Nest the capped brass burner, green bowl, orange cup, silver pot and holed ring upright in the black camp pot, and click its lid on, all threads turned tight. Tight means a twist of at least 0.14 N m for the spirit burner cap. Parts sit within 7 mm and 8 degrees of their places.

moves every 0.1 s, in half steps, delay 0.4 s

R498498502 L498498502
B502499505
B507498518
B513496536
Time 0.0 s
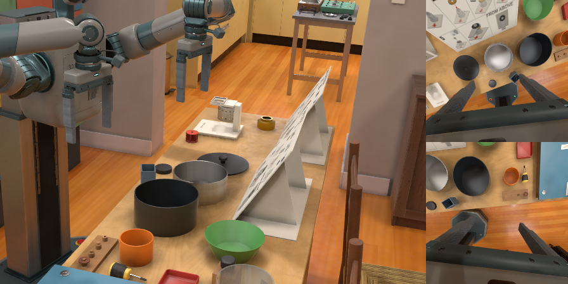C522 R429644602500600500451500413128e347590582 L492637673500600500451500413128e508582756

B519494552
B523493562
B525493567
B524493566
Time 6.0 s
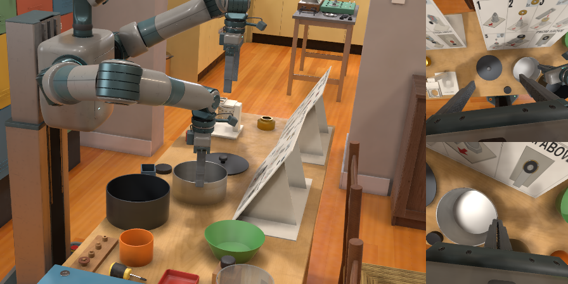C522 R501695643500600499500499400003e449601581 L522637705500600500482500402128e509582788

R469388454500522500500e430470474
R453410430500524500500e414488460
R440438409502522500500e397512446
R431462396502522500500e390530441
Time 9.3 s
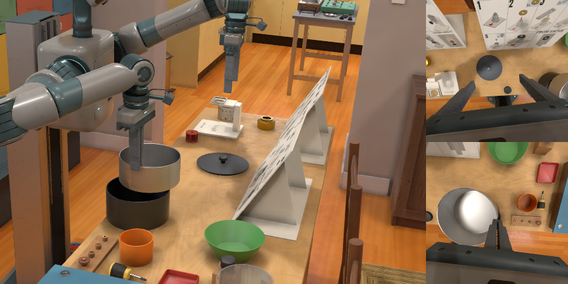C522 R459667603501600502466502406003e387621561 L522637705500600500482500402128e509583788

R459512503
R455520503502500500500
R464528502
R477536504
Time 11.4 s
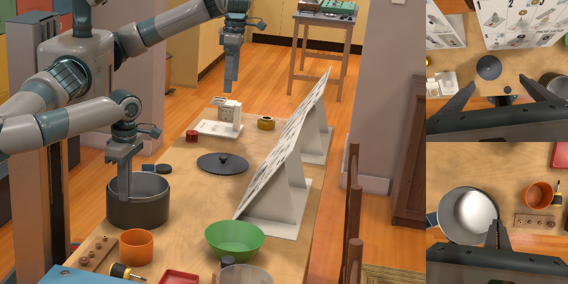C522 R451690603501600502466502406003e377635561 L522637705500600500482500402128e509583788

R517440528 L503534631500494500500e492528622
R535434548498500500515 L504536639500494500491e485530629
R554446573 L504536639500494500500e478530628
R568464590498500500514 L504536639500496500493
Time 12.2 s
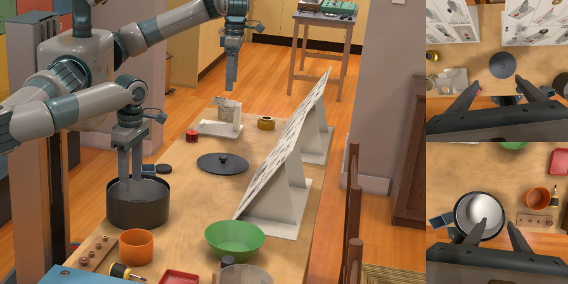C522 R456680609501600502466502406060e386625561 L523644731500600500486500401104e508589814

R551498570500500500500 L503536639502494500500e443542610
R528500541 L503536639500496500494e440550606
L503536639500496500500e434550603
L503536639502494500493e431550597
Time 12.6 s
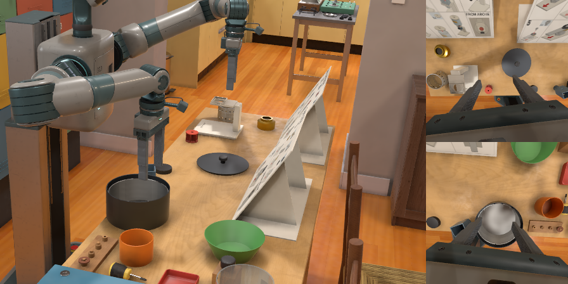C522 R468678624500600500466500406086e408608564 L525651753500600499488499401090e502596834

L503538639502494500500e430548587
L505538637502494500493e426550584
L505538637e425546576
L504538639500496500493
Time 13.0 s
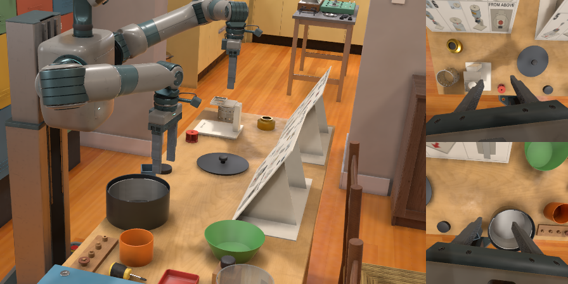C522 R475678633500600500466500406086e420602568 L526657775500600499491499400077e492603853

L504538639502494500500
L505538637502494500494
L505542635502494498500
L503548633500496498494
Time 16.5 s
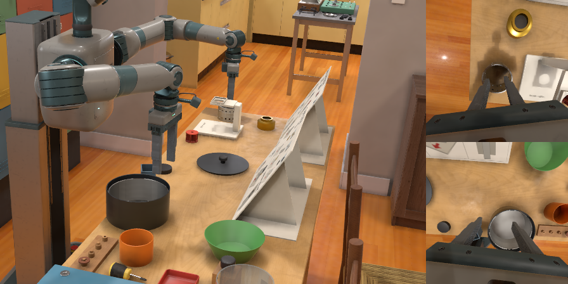C522 R475678633500600500466500406086e420602568 L529697843500600500500500400041e455628884

L498500500500496500500
L498498500500496500500
hold
hold
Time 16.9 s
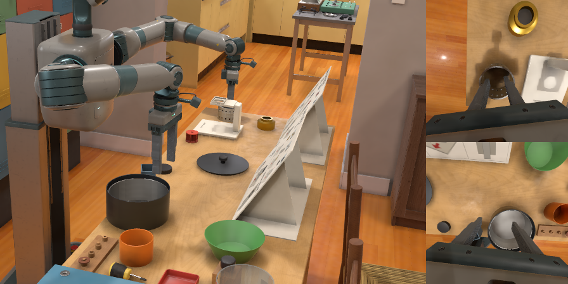C522 R475678633500600500466500406086e420602568 L529703843500600500500500400050e455629884

hold
hold
R498490500 L498474500
R498480500 L498446500
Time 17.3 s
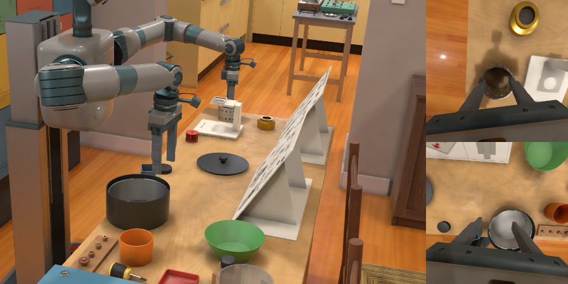C522 R475678633500600500466500406086e420602568 L529703843500600500502500400066e455629884

R498468500 L498406500
R498462500 L498376498
R498468502 L496356496
R498480500 L495350489
L487354472
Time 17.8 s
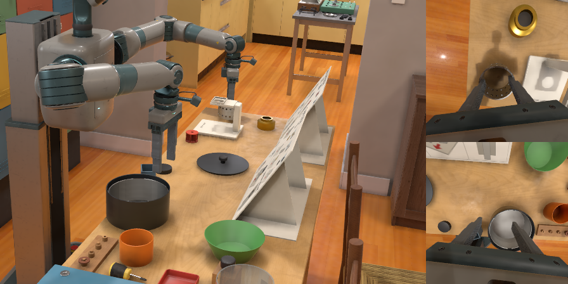C522 R475676633500600500466500406086e420602568 L529699843500600500502500400066e455629884

L479364451e532456481
L469384422e537454478
L459404397e541452474
L453428378
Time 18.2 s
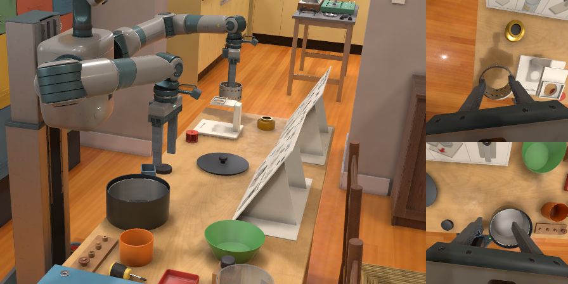C522 R475672633500600500466500406086e419600568 L529677842500600499502499400066e456625884

L448448367
L447466361
L446478357
L444486355e566454447
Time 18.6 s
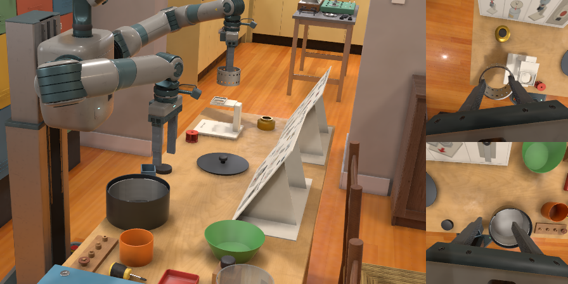C522 R475672633500600500466500406086e419600568 L525659830500600500502500400066e460619881

L444494355e569452441
L444496355e572448432
L444500355e577448422
L444504353e580448412
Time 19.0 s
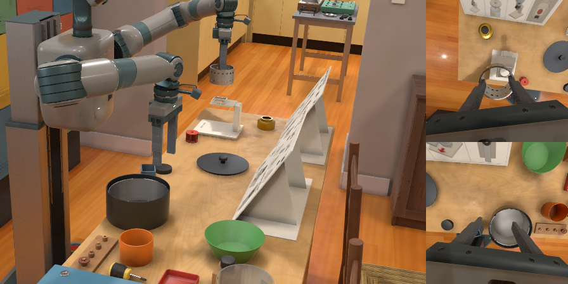C522 R475672633500600500466500406086e419600568 L517654808501600500502500400066e469613876

L444510355e581452402
L445526359e580460400
L448544367
L456570390
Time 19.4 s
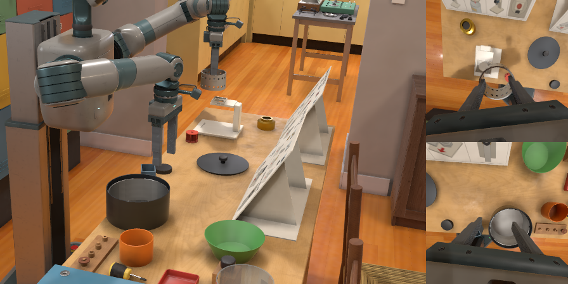C522 R475672633500600500466500406086e419600568 L508653786501600501502501400066e480604866

L467588418
L479574451
hold
hold
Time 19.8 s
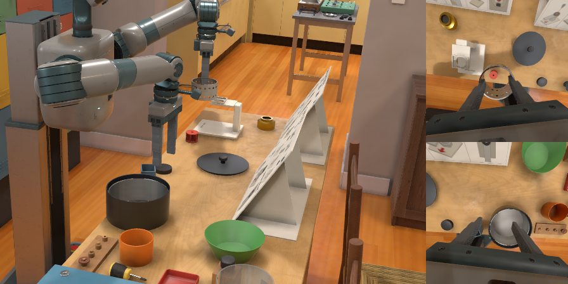C522 R475672633500600500466500406086e419600568 L500657764501600501502501400066e492597850

hold
L496500500
hold
hold
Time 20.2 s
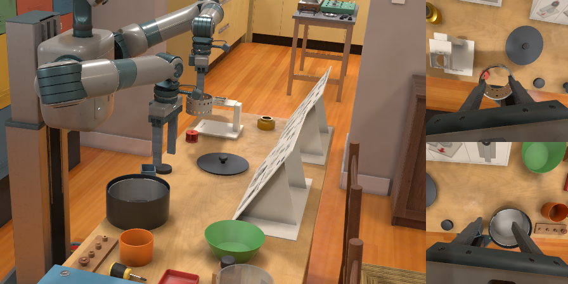C522 R475672633500600500466500406086e419600568 L497668756500600500502500400066e500600841

hold
R500498504 L498500502
hold
hold
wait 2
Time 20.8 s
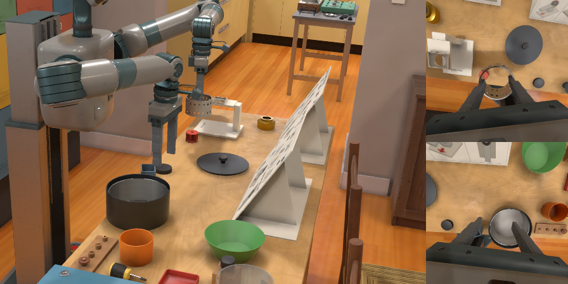C522 R475672633500600500466500406086e419600568 L497668756500600500502500400066e500600840

L498498502
hold
B500499500
R498498502 B500498500
B499497500
B499496500
B499495500
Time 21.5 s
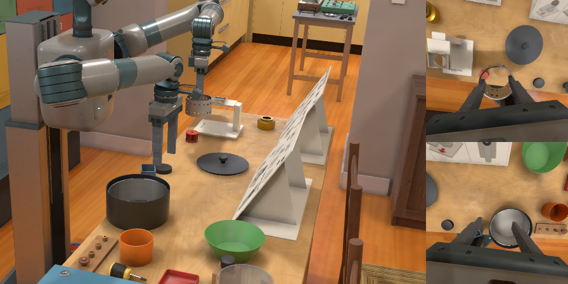C522 R475672633500600500466500406086e420600568 L497669756500600500502500400066e500600841

B499495500
B499494499
B499493499
B499492500
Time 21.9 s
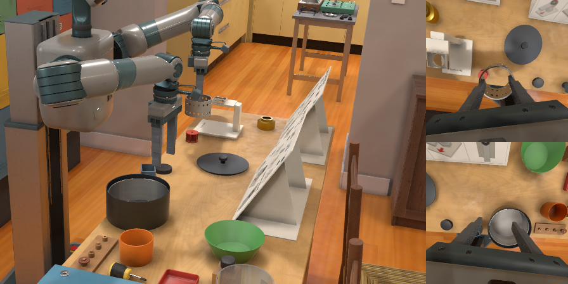C522 R475672632500600500466500406086e419600567 L496669754500600500502500400066e500601840

B498492500
B498492500
L498498502 B498491499
B499490499
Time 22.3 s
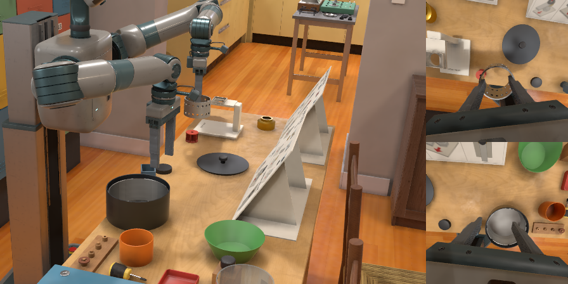C522 R474672629500600500466500406086e418600565 L496669752500600500502500400066e499600837

B498490499
B498490500
B498489500
B498489499
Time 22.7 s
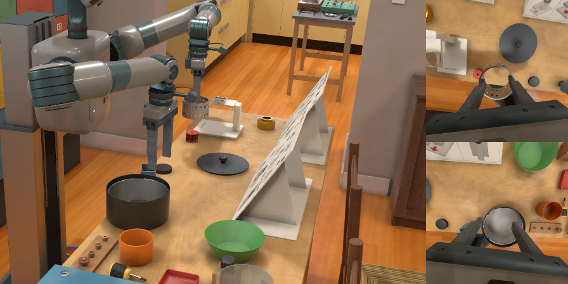C522 R472672626500600500466500406086e417600562 L494669748500600500502500400066e498600834

B498489499
B498489499
B498489500
B498489500
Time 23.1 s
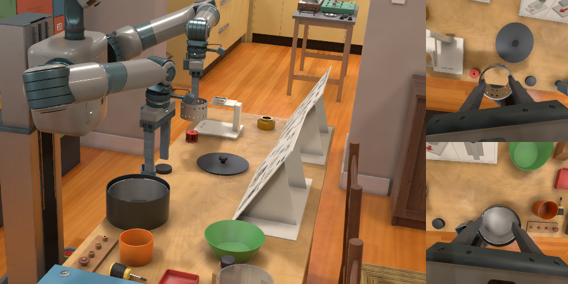C522 R470672621500600500466500406086e415600557 L493669744500600500502500400066e497601829

B498489500
B498489499
B498489499
B498489499
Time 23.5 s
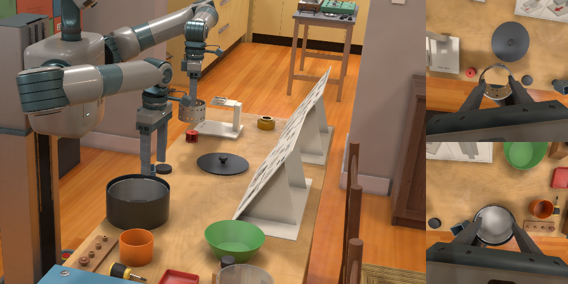C522 R469672617500600500466500406086e413600553 L491669739500600500502500400066e495601825

B498490500
B498491500
B499491499
B499491499
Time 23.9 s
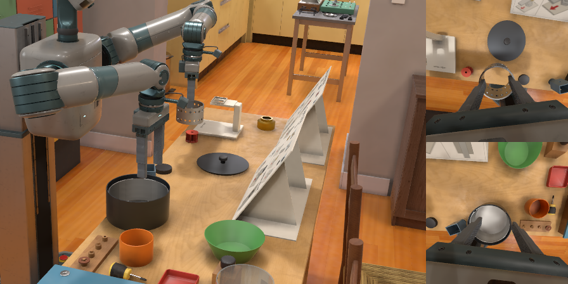C522 R467672612500600500465500406086e411600549 L489669735500600500501500400066e494601820

B499492500
B498493500
B498494499
B499494499
